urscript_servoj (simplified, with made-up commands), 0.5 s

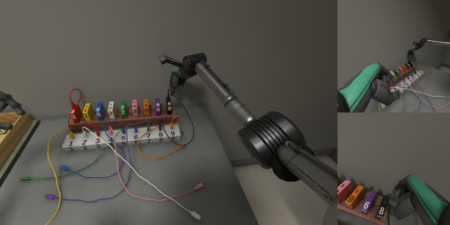R joints 61 9 -32 48 30 -59 27, 714 -113 167, 3 27 -96, 100 -8 0, 21, tips 15 22 124, 15 72 125, 6 43 74, -10 40 66, -21 39 60. L joints 6 46 27 113 93 -83 -1, 423 312 325, 3 -57 -82, -91 33 -26, 13, tips 15 -27 124, 15 -67 126, 6 -44 74, -10 -40 66, -22 -39 60. Torso joints 329. Base. Head -8 40. Camera 105 -12 592, 73 -11 -68, -14 -99 1
right: servoj([1.0693, 0.1559, -0.5557, 0.8401, 0.5323, -1.0373, 0.4704])
right: rq_move(200)
right: set_thumb([0.015, 0.022, 0.124])
right: set_index([0.015, 0.072, 0.125])
right: set_middle([0.006, 0.043, 0.074])
right: set_ring([-0.010, 0.040, 0.066])
right: set_little([-0.021, 0.039, 0.060])
left: servoj([0.1069, 0.8036, 0.4788, 1.9736, 1.6255, -1.4479, -0.0189])
left: rq_move(220)
left: set_thumb([0.015, -0.027, 0.124])
left: set_index([0.015, -0.067, 0.126])
left: set_middle([0.006, -0.044, 0.074])
left: set_ring([-0.010, -0.040, 0.066])
left: set_little([-0.022, -0.039, 0.060])
set_torso([0.329])
set_base([0.000, 0.000, 0.0000])
set_head([-0.1402, 0.6966])

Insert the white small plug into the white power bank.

right: servoj([1.0753, 0.1582, -0.5524, 0.8449, 0.5359, -1.0493, 0.4681])
right: rq_move(202)
right: set_index([0.015, 0.071, 0.125])
right: set_middle([0.007, 0.043, 0.075])
left: rq_move(221)
left: set_thumb([0.016, -0.027, 0.124])
left: set_index([0.015, -0.067, 0.125])
left: set_middle([0.006, -0.043, 0.074])
left: set_ring([-0.010, -0.040, 0.065])
left: set_little([-0.022, -0.039, 0.059])
set_base([0.000, 0.000, -0.0001])
set_head([-0.1402, 0.6990])
